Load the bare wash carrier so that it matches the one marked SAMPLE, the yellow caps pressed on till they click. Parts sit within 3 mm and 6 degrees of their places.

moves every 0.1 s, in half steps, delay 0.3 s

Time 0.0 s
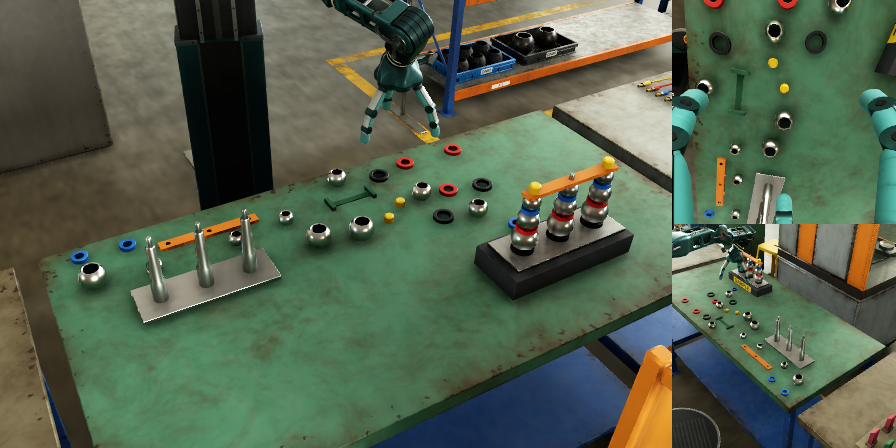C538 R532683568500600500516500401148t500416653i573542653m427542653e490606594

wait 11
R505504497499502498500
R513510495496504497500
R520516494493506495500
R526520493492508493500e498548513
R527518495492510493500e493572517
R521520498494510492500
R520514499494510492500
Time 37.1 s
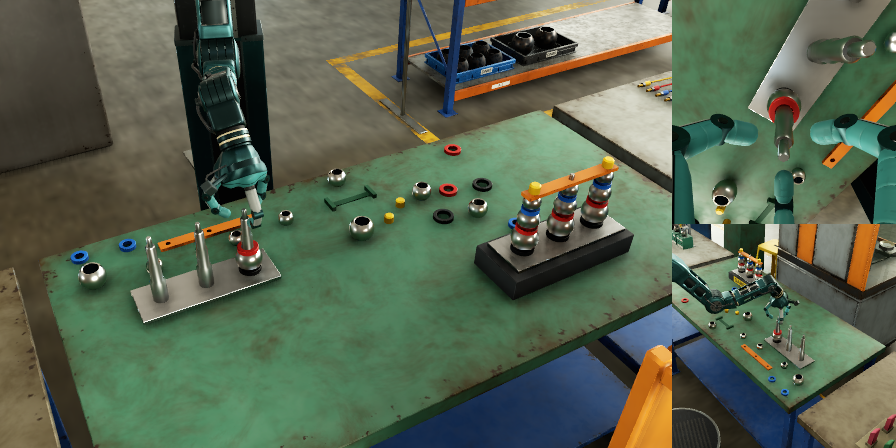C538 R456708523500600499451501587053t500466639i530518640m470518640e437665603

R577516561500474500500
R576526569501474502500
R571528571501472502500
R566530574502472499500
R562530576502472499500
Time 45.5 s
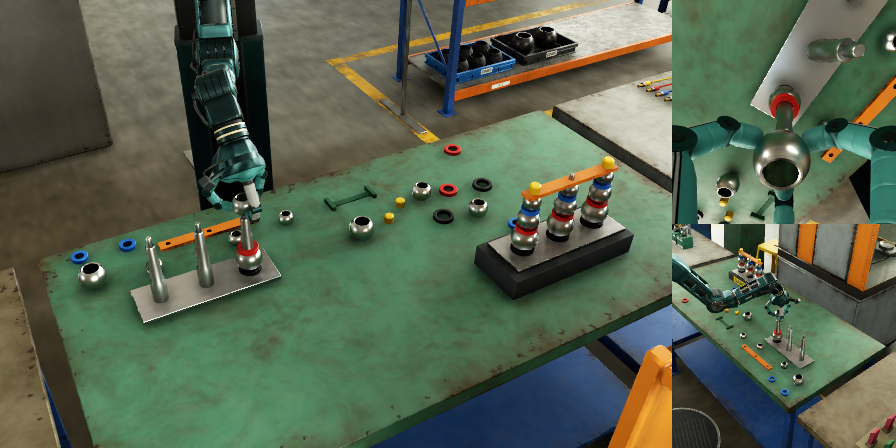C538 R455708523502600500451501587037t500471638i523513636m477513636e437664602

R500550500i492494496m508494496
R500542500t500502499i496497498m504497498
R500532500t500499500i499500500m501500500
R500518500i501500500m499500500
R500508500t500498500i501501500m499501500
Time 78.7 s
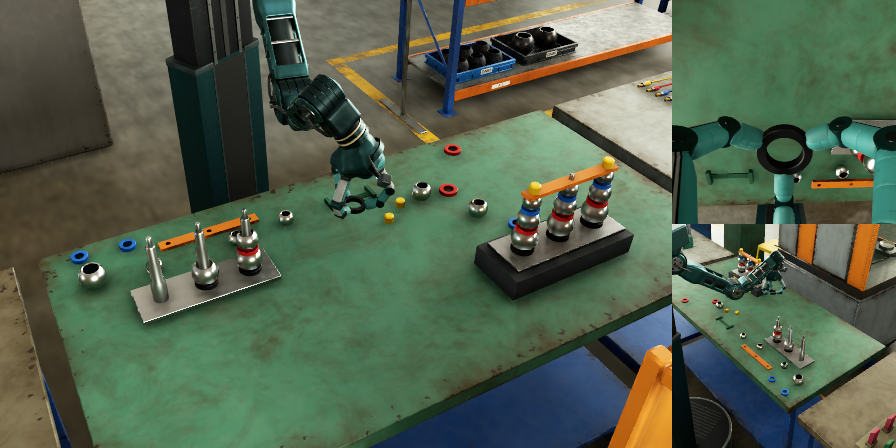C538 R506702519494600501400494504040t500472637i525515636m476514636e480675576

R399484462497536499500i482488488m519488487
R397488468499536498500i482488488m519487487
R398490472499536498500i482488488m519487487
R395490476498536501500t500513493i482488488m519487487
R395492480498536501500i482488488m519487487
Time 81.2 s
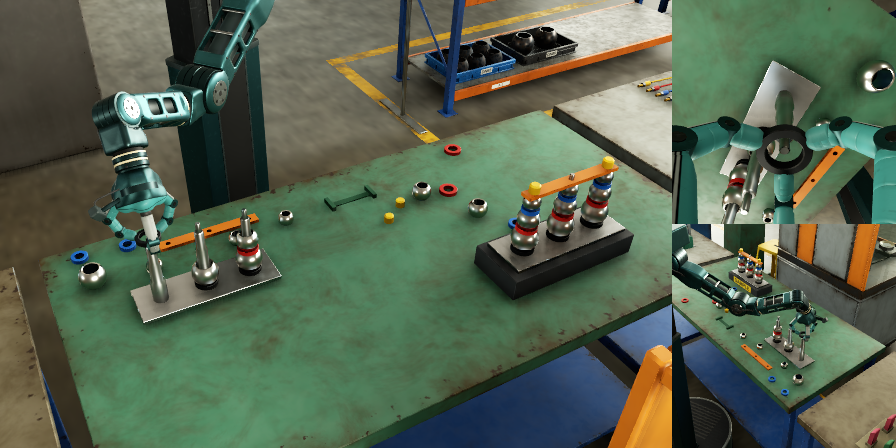C538 R413709501500600500457500590040t500472636i525515636m476514636e432667575

R501552502i483487488m519487487
R501548502t500510494i487489492m515490491
R500536500t500503499i495496498m506496498
R500524500t500499500i500500501m500500501
R500512500t500499500i501500500m499500500
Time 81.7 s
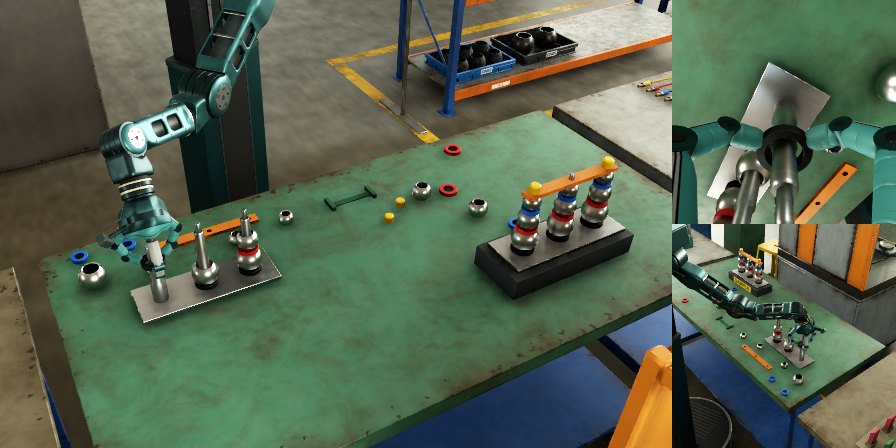C538 R413723501500600500457500590040t500472636i525515636m476514636e432671577

R500506500t500498499i501501499m499501499
Rt500498500i501501500m499501499
Rt500496503i504502505m495503504
Rt500496504i505503506m495503505
Ri503501503
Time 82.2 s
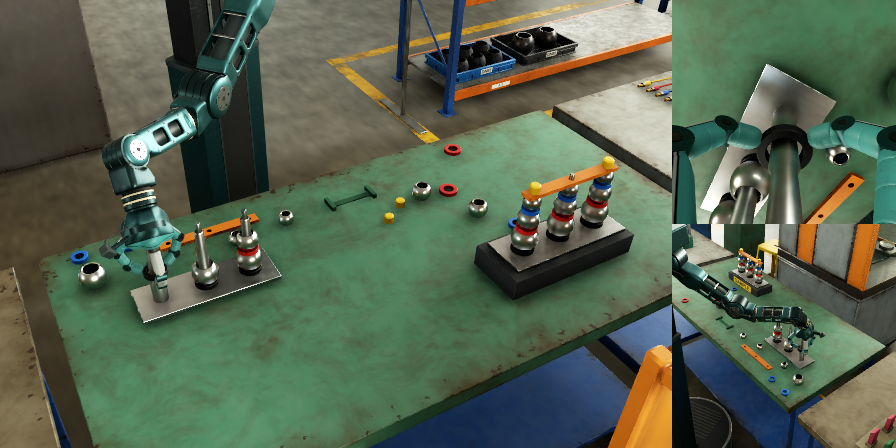C538 R413728501500600500457500590045t500469636i527516636m474515636e433671578

R500494500m499501501
R500470500
R500440500
R500414500
R501402502t500498503i502501503m498501503
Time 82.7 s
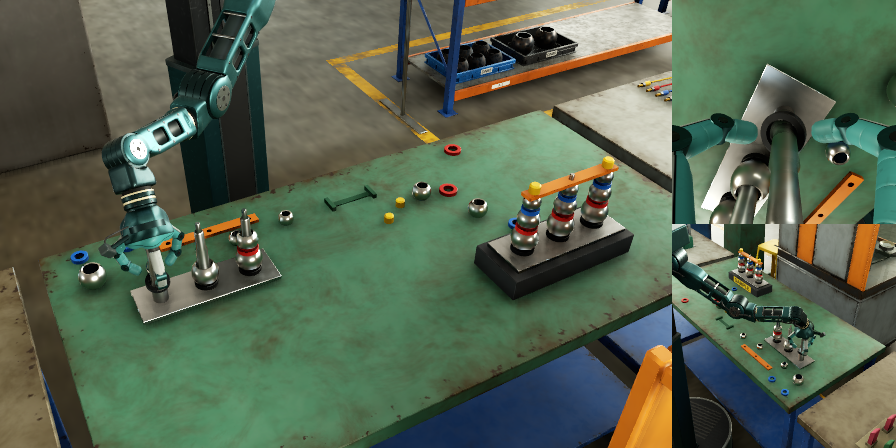C538 R413727501500600500457500590054t500465640i531518641m469518641e433671578

R498416501t500495507i504502506m496502506
R492444502500504500500
R473482505497512499500
R451518510496520500500
R431544515493528499500
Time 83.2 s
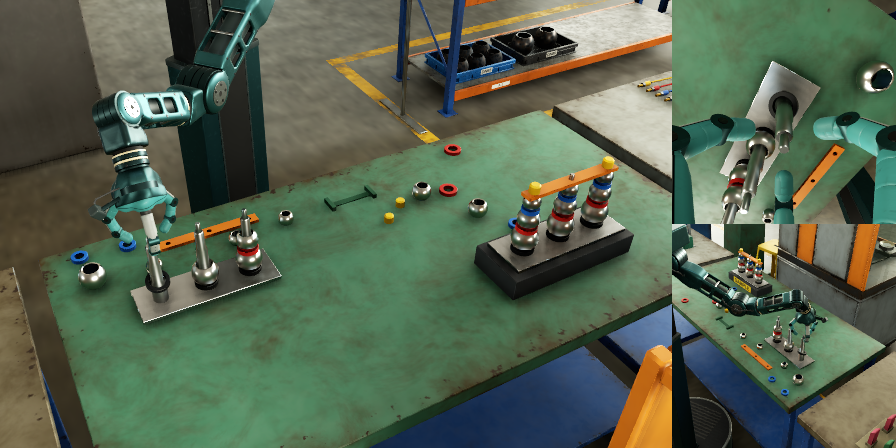C538 R413705501500600499457501590062t500461645i534520645m466520645e432668576

R421554521488534499500
R415560528489536501500
R417562532490536503500
R420562537488534504500
R426562541488532504500
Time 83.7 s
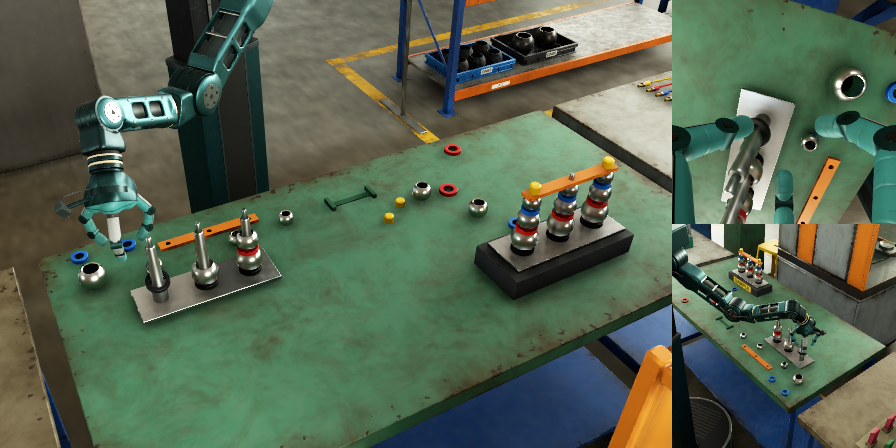C538 R397713505500600492480507598064t500460647i535520647m465520647e427671581

R442552535491526505500
R459540526495518503500
R478522514496510502500
hold
hold
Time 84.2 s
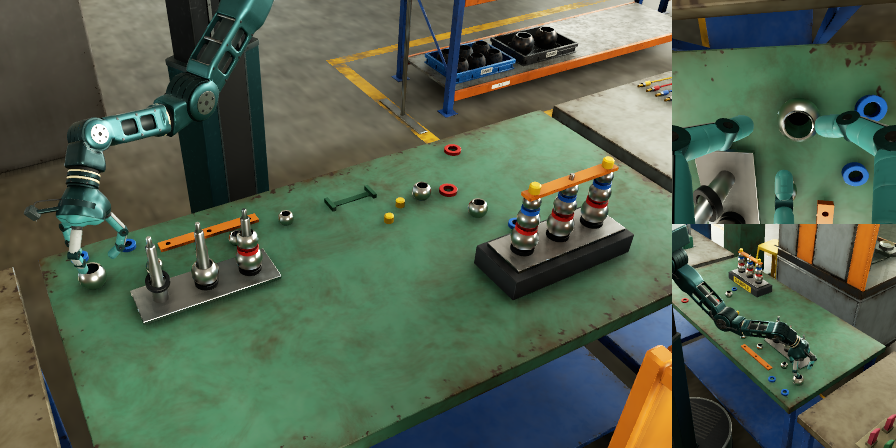C538 R377729514494599485508516598064t500460647i535520647m465520647e422680591

hold
hold
R500520500
R502540499
R502548499
R500544500
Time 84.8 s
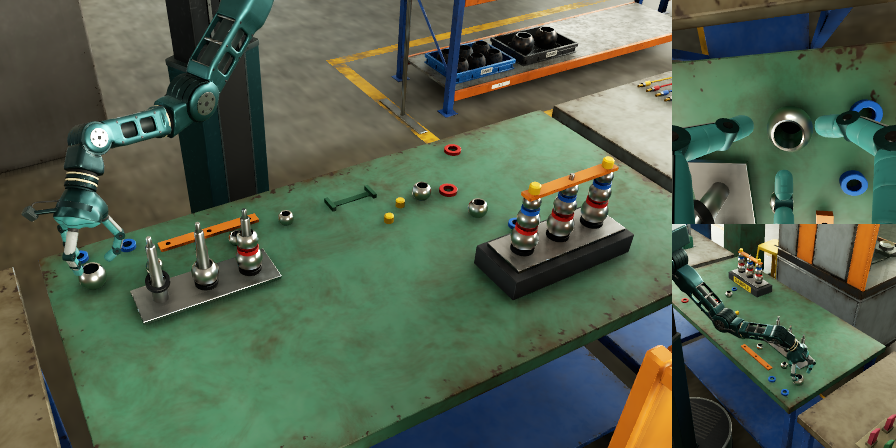C538 R376731515494598484511517598064t500460647i535520647m465520647e422681593

R500536500
R500526500t500502497i497498496m503498496
R500518500t500506493i492496490m508496490
R500514500t500511490i490494491m510494491
R500508500t500509492i491495494m509495494
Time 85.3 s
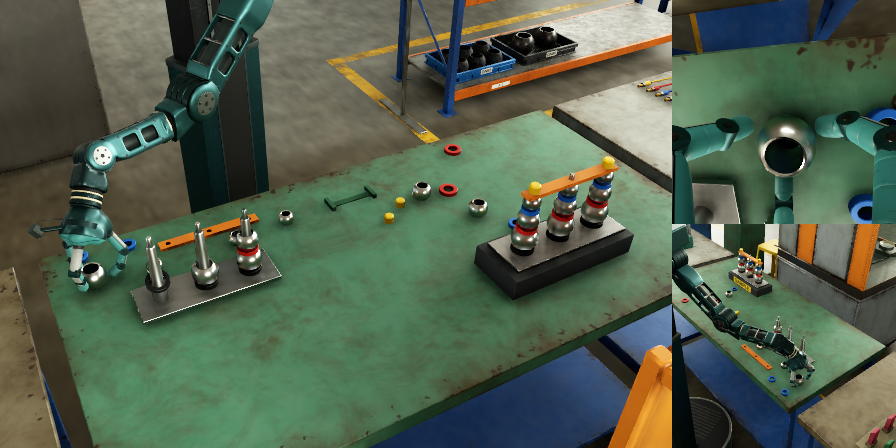C538 R376742514494599484511517598064t500460647i535520647m465520647e422681593

R500502500t500505498i501500500m499500500
Rt500502504i495497499m504498499
Rt500503504i490494496m510494496
Rt500507501i486492494m514492494
Rt500507498
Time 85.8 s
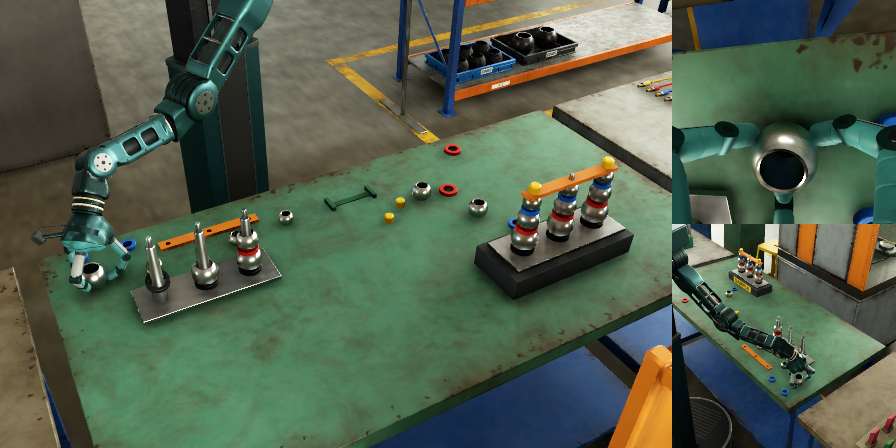C538 R376745514494598484511517598049t500467639i529517639m471516639e422680592

R500498500t500507497m512493494
R500482500t500507497
R501462497
R508436494500496500500
R520418490500490500500
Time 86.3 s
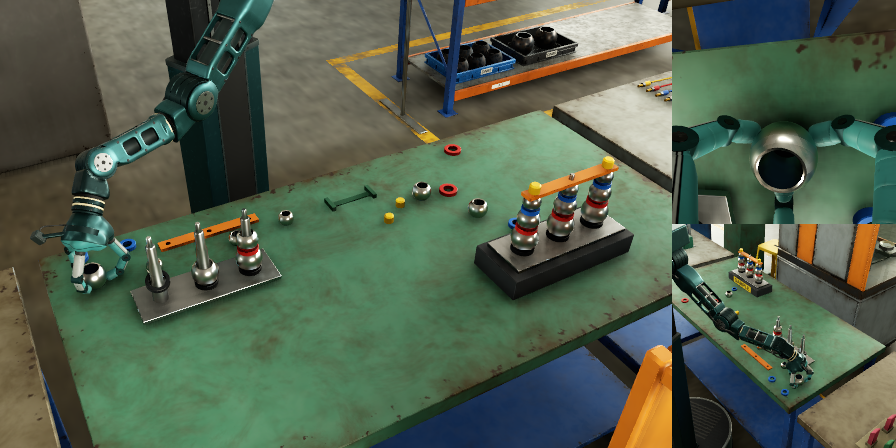C538 R376745515493598484511517598047t500468644i528516639m473516638e422681592

R534406482502484499500
R546404476501478497500
R557408470501472497500
R564416471501468497500
R569422473502464499500
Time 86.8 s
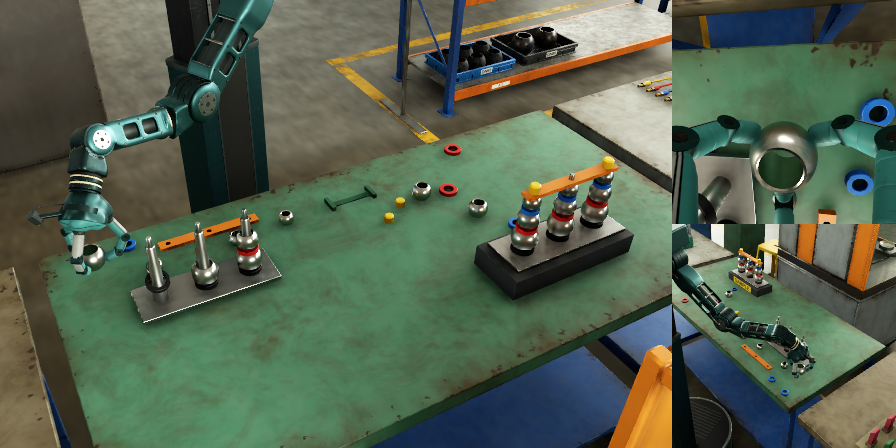C538 R380729512495599484504516599047t500468644i528516639m473516638e423681592

R569432477502462499500t500508497i488493495m512494495
R569440477500462500500
R566448479498464501500
R561460482498464501500t500507497i489494496m510495496
R553472486498468501500t500506497i490495496m509495496
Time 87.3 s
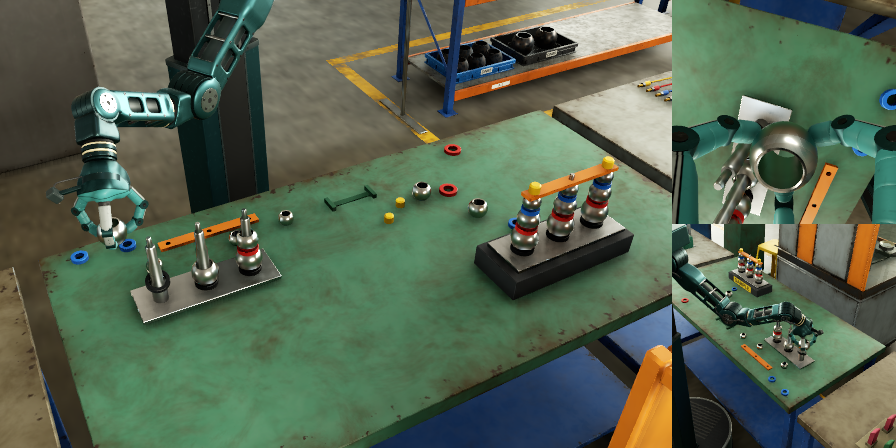C538 R397707505501599484475516595047t500468644i528516639m473516639e425675584

R538492491500478500500i491495496m509495497
R524506494499486498500m509496497
R511506499t500507497i489494496m510495496
R503500501t500508496i488494495m512494495
R499496503500500500500t500509496i488494495
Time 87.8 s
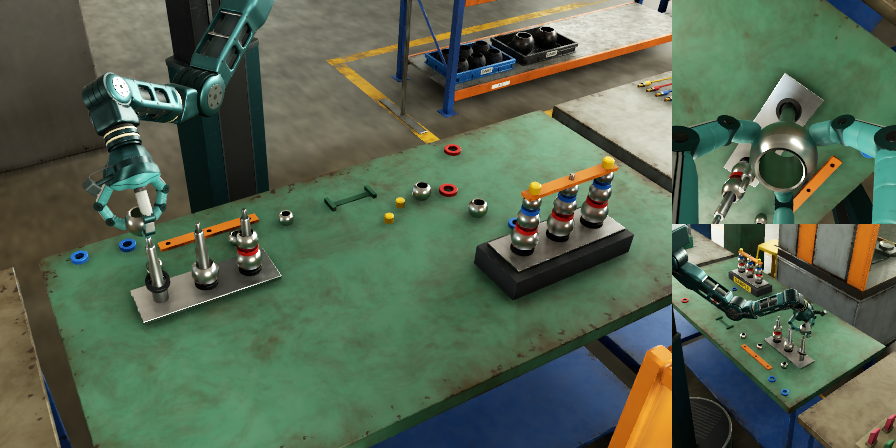C538 R412699501504599484448516584047t500468644i528516639m472516639e429671579

hold
R500500500i488494495
R498520501503500501500i488494495m512494495
R497540504504500500500
R500554504504500500500
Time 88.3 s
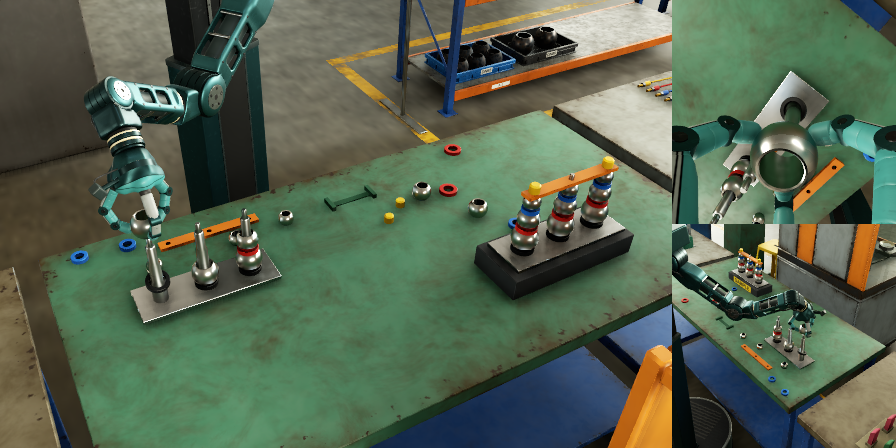C538 R414700501505599484445517582047t500468643i528516640m472516639e429671579

R501558502
R501560502
R501556502
R501554502i488494495m512494495
R501552502t500507496i490496496m509496496
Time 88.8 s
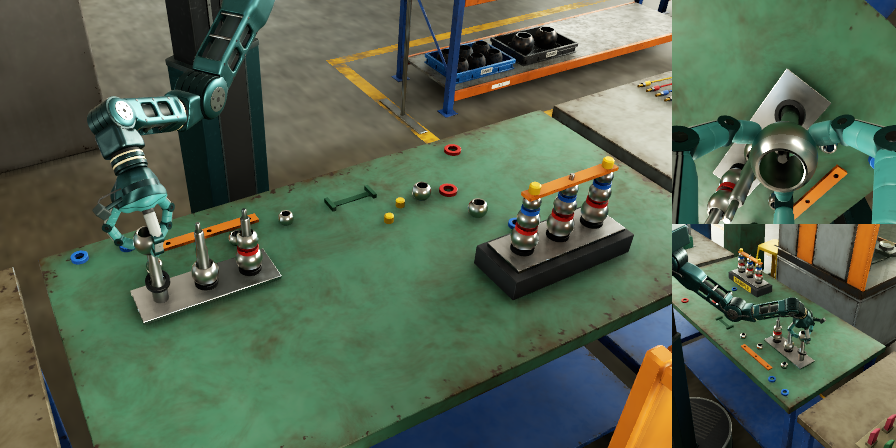C538 R413712501505599487445514583047t500468643i528516640m472516639e430673580

R501540502t500503499i497498499m503498499
R498524501t500499501i500500501m500500501
R500510500i501500502m499500502
R501502502t500498503i501501503m499501503
R501500502t500497504i502501504m498501504
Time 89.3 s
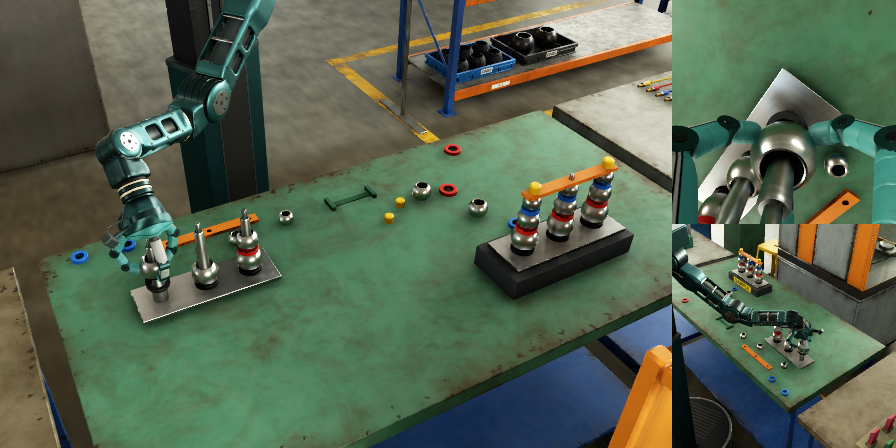C538 R413727501505599487445514583048t500468643i528516640m472516640e431676582

Rt500494504i504502505m496502505
Rt500495501i504502504m496502504
hold
R501496502t500498499m498501501
R501470502t500499499
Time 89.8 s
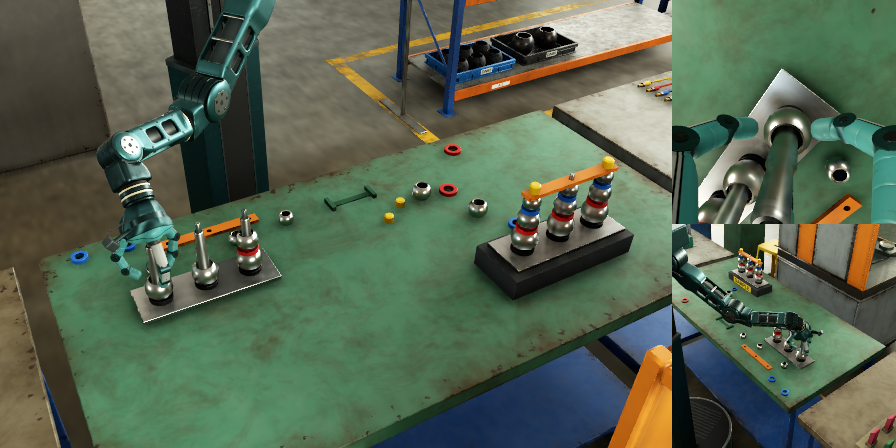C538 R413728501505599486445514582056t500464648i532518645m468518645e431676582

R500440500
R500412500
R500398500t500502497i498499496m502499496
R502400499t500505492i496498493m504498493
R508416498502498499500t500505493m504498493
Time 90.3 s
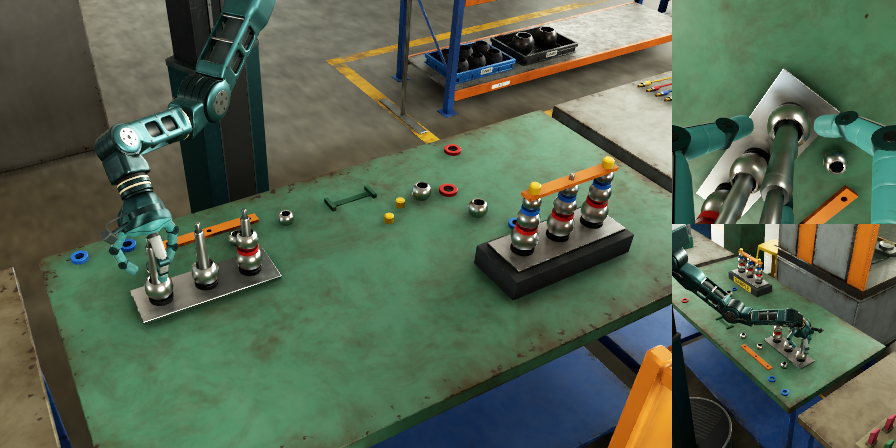C538 R413722501505599486445515582063t500460647i534520647m465520647e431676582

R535440493502494499500i498499496
R566462488502488499500t500501502i499499500m501499500
R594482485503484501500t500502503i494496498m506497499
R605494486503482501500t500499500i500500499m500500499
R610504490503480501500t500501499i498499498m502499498
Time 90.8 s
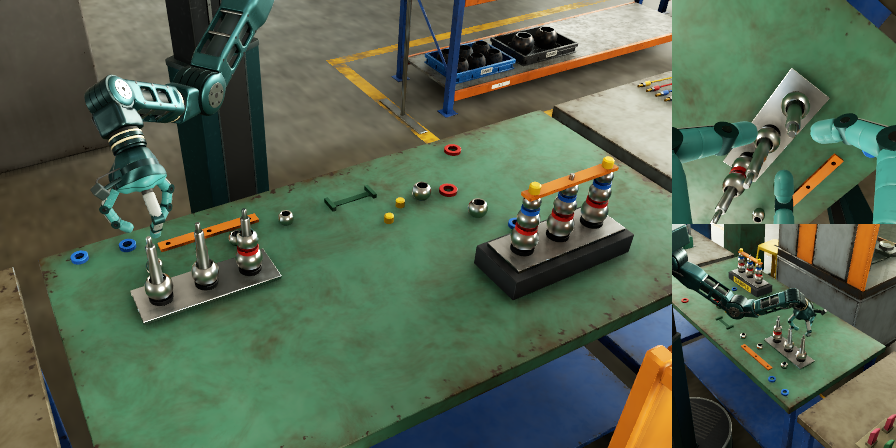C538 R416698500505599486444514582053t500465640i530518641m470517640e430669577

R610508495503480501500t500505497i494497496m506497496
R609512497503482501500t500500498i502501500m498501500
R609514502502482499500
R608516509500480500500
R608516513501480502500
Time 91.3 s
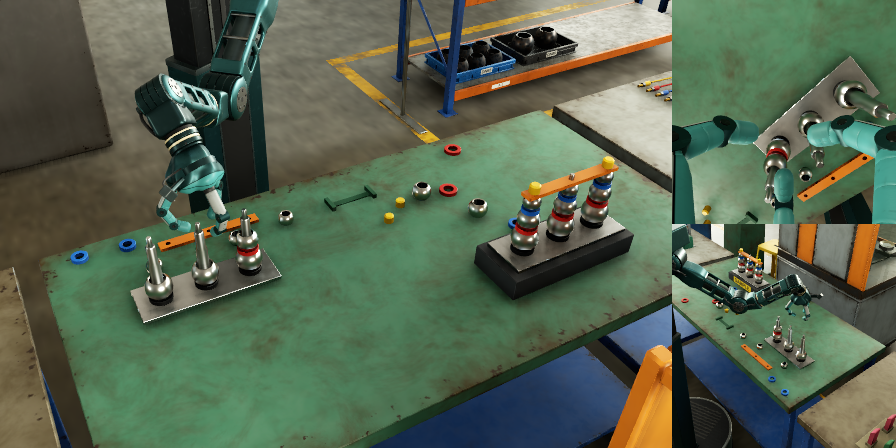C538 R444697498506599490431512571045t500467641i526515638m474515638e443671574

R608518516503482501500
R606520522502482499500
R604520527502480499500
R604520531503480501500
R603520537501480502500
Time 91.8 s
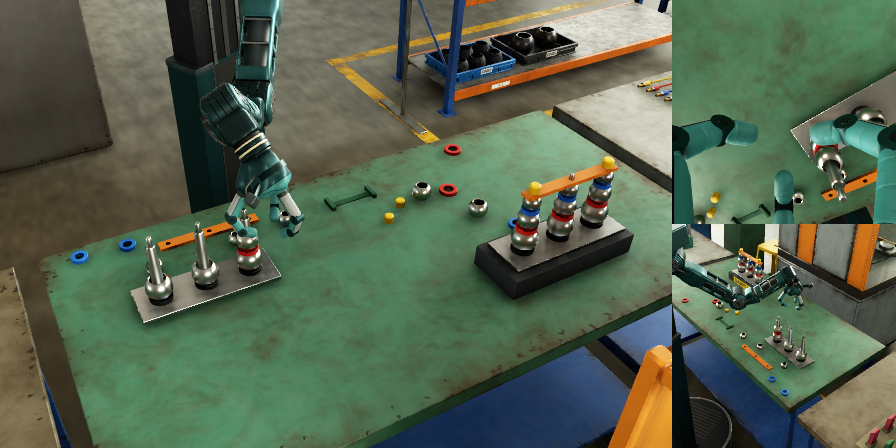C538 R474701501507599492419510558052t500466639i530517639m470517639e458675574

R600520540501480502500
R597522544503480501500
R596522549503480501500
R593522553500480500500
R590522557500480500500
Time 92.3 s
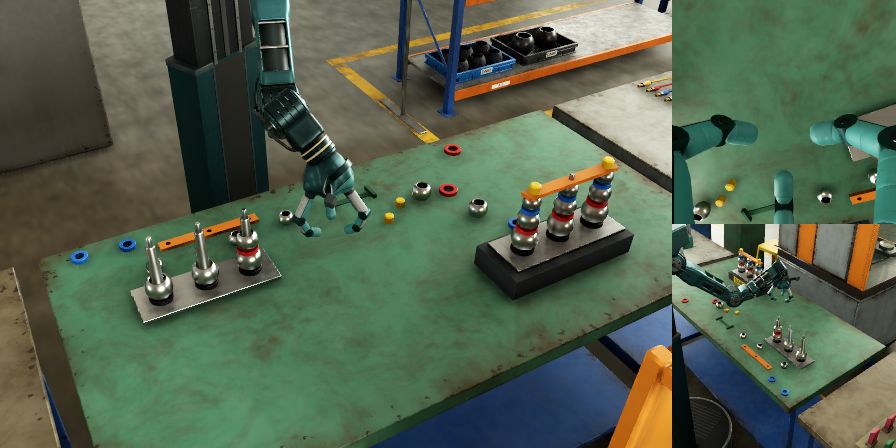C538 R501707510506600495410508542052t500466639i530517639m470517639e472680579

R587524563503480501500
R586524566503480501500
R582524570501480502500
R579524574501480502500
R575524578501480502500
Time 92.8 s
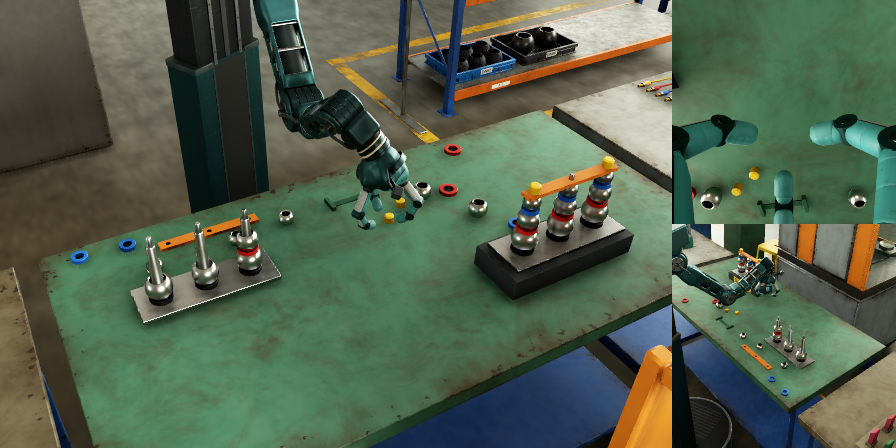C538 R526713526506600497403506524052t500466639i530517639m470517639e484685587

R569524581501478502500
R566524583501478502500
R563526587501478502500
R558526589501478502500
R552526592501478502500
